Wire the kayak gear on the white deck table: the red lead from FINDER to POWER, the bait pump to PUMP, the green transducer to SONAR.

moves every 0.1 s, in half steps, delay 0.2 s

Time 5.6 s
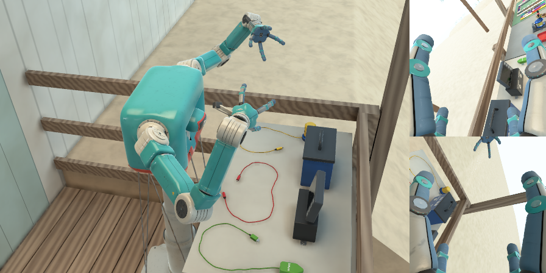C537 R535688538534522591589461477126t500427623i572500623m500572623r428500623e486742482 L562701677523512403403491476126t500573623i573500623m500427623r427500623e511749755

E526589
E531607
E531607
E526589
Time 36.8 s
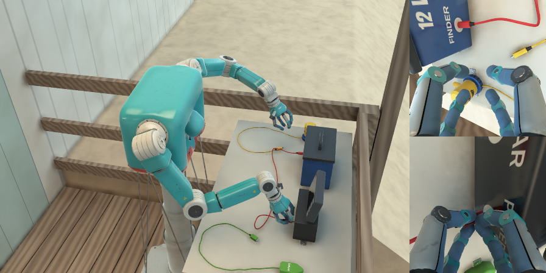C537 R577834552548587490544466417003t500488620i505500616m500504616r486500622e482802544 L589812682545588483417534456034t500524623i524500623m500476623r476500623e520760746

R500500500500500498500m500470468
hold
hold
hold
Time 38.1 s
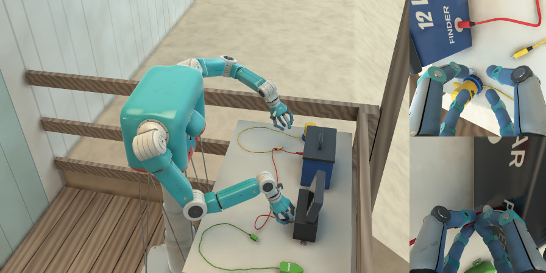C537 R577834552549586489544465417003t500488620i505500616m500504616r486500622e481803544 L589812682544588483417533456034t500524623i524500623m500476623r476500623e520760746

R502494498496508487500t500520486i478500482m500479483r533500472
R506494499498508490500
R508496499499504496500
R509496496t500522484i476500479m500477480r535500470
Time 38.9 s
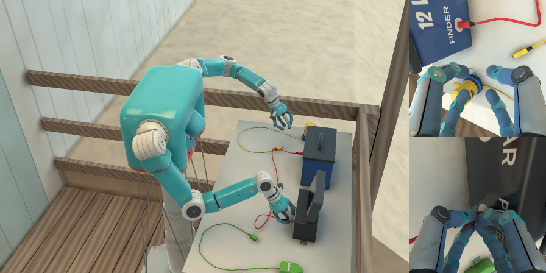C537 R579833551554583486538461416003t500488620i505500617m500504616r486500622e480803545 L589812682544588483417534456034t500524623i524500623m500476623r476500623e520760746

R521496492
R500498498
hold
R502498500500500502500
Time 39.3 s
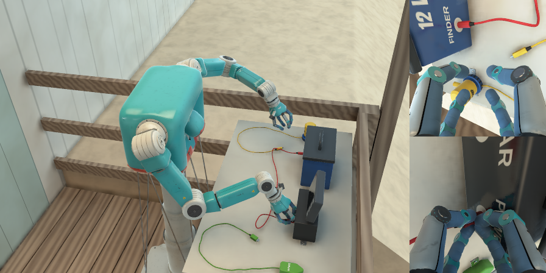C537 R579833551554583486538461416003t500488620i504500616m500504616r486500622e481803545 L589812682545588483417534456034t500524623i524500623m500476623r476500623e520760746

hold
hold
hold
hold
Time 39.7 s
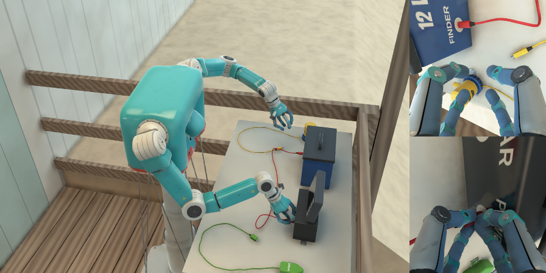C537 R579833551554583486538461416003t500488620i504500616m500504616r486500622e480803545 L589812682544588483417533456034t500524623i524500623m500476623r476500623e520760746

hold
R504496497
R508496497
R509496496
R513496496
R517496493
R521496492
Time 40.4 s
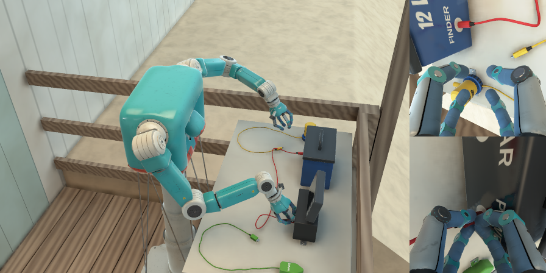C537 R579833551554583486538461416003t500488620i504500616m500504616r486500622e480803545 L589812682545588483417534456034t500524623i524500623m500476623r476500623e520760746

R523496492
R504498497
hold
hold
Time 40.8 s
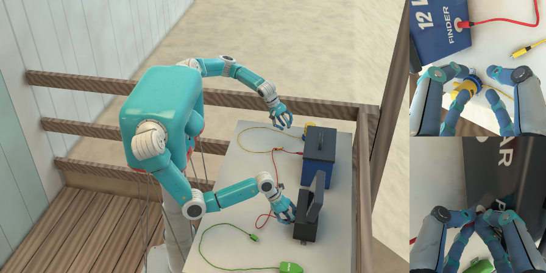C537 R579833551554583486538461416003t500488620i504500616m500504616r486500622e481803545 L589812682545588483417534456034t500524623i524500623m500476623r476500623e520760746

hold
hold
hold
hold
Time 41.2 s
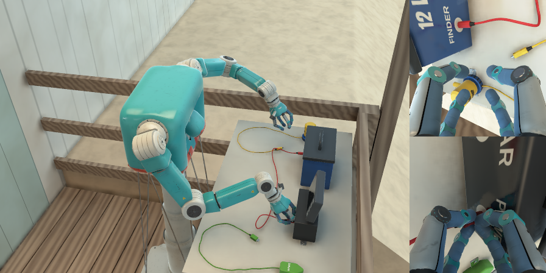C537 R579833551555583486538461416003t500488620i504500616m500504616r486500622e480803545 L589812682544588483417534456034t500524623i524500623m500476623r476500623e520760746

R506496497
R508496497
R511496496
R513496496
R517496493
R519496493
R521496492
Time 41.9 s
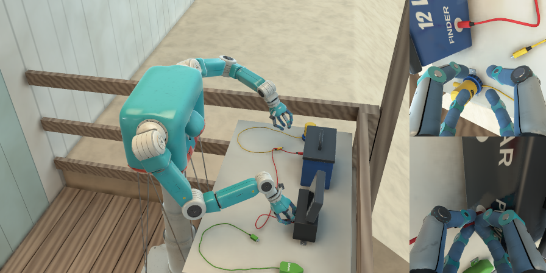C537 R579833551554583486538461416003t500488620i504500616m500504616r486500622e480803545 L589812682545588483417534456034t500524623i524500623m500476623r476500623e520760746

R504498497
hold
hold
hold
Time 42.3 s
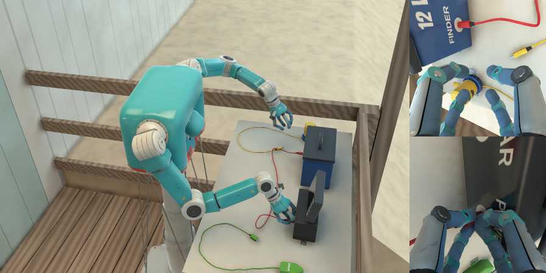C537 R579833551555582486538460416003t500488620i504500616m500504616r486500622e480803545 L589812682544588483417533456034t500524623i524500623m500476623r476500623e520760746

hold
hold
R504498497
R506496497
R508496497
R509496496
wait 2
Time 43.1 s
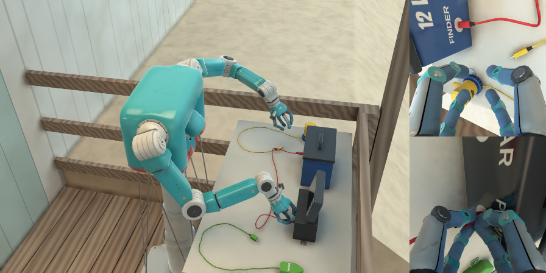C537 R579833551554583486538461416003t500488620i504500616m500504616r486500622e480803545 L589812682544588483417534456034t500524623i524500623m500476623r476500623e520760746

R504496497
R500496498
R496496499
R494496499
